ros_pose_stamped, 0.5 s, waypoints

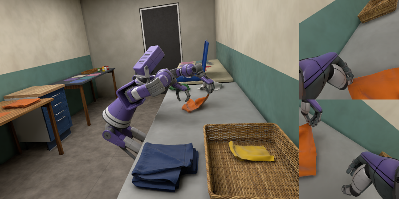R 443 -113 143, 0 1 -100, 99 -14 0, 35, tips 15 22 124, 21 72 125, 4 72 125, -13 73 121. L 635 139 115, 5 1 -100, -79 62 -3, 0, tips 16 -45 122, 21 -56 125, 4 -54 124, -13 -52 122. Base. Camera 561 -1602 608, -23 93 -28, 97 20 -12
right_pose: {position: {x: 0.4429, y: -0.1126, z: 0.1429}, orientation: {x: -0.754, y: -0.657, z: -0.001, w: 0.004}}
right_gripper: {position: 0.0351}
right_thumb: {thumb_x: 0.0151, thumb_y: 0.0218, thumb_z: 0.1242}
right_index: {index_x: 0.0210, index_y: 0.0718, index_z: 0.1254}
right_middle: {middle_x: 0.0041, middle_y: 0.0719, middle_z: 0.1253}
right_ring: {ring_x: -0.0129, ring_y: 0.0725, ring_z: 0.1213}
left_pose: {position: {x: 0.6354, y: 0.1388, z: 0.1153}, orientation: {x: -0.439, y: 0.898, z: -0.007, w: 0.023}}
left_gripper: {position: 0.0000}
left_thumb: {thumb_x: 0.0157, thumb_y: -0.0452, thumb_z: 0.1216}
left_index: {index_x: 0.0214, index_y: -0.0562, index_z: 0.1249}
left_middle: {middle_x: 0.0042, middle_y: -0.0545, middle_z: 0.1237}
left_ring: {ring_x: -0.0125, ring_y: -0.0519, ring_z: 0.1217}
base: {forward: 0.0000, left: 0.0000, turn_left: 0.000}

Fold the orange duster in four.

right_pose: {position: {x: 0.4430, y: -0.1126, z: 0.1430}, orientation: {x: -0.754, y: -0.657, z: -0.001, w: 0.003}}
right_gripper: {position: 0.0348}
right_thumb: {thumb_x: 0.0155, thumb_y: 0.0218, thumb_z: 0.1242}
right_index: {index_x: 0.0210, index_y: 0.0713, index_z: 0.1254}
right_middle: {middle_x: 0.0041, middle_y: 0.0718, middle_z: 0.1252}
right_ring: {ring_x: -0.0129, ring_y: 0.0722, ring_z: 0.1213}
left_pose: {position: {x: 0.6456, y: 0.1790, z: 0.1145}, orientation: {x: -0.438, y: 0.898, z: -0.007, w: 0.023}}
left_thumb: {thumb_x: 0.0171, thumb_y: -0.0564, thumb_z: 0.1167}
left_index: {index_x: 0.0200, index_y: -0.0470, index_z: 0.1216}
left_middle: {middle_x: 0.0044, middle_y: -0.0528, middle_z: 0.1227}
left_ring: {ring_x: -0.0125, ring_y: -0.0522, ring_z: 0.1217}
